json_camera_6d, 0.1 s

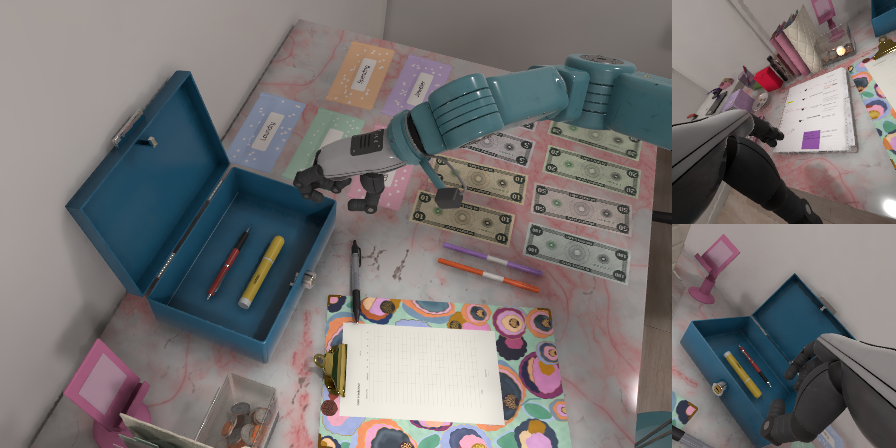R -3 -24 862, -22 56 80, -97 -22 -12, 18, tips 17 23 106, 17 69 108, 6 43 75. L 318 286 618, -4 59 80, 90 -33 28, 96, tips 15 12 123, 21 -106 124, 4 -106 125. Camera 815, 4 -59 -80
{"right": {"position": [-0.003, -0.024, 0.862], "rotation": [-0.109, 0.799, -0.592, -0.969, -0.217, -0.115], "gripper": 0.018, "thumb": [0.017, 0.023, 0.106], "index": [0.017, 0.069, 0.108], "middle": [0.006, 0.043, 0.075]}, "left": {"position": [0.318, 0.286, 0.618], "rotation": [-0.435, -0.734, 0.521, 0.900, -0.331, 0.284], "gripper": 0.096, "thumb": [0.015, 0.012, 0.123], "index": [0.021, -0.106, 0.124], "middle": [0.004, -0.106, 0.125]}}

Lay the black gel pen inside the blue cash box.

{"right": {"position": [0.033, -0.007, 0.886], "rotation": [-0.048, 0.800, -0.598, -0.986, -0.134, -0.100], "gripper": 0.017, "thumb": [0.017, 0.024, 0.106], "index": [0.016, 0.068, 0.107], "middle": [0.006, 0.043, 0.075]}, "left": {"position": [0.318, 0.286, 0.618], "rotation": [-0.435, -0.734, 0.522, 0.900, -0.330, 0.285], "gripper": 0.096, "thumb": [0.015, 0.012, 0.123], "index": [0.021, -0.106, 0.124], "middle": [0.004, -0.106, 0.125]}}
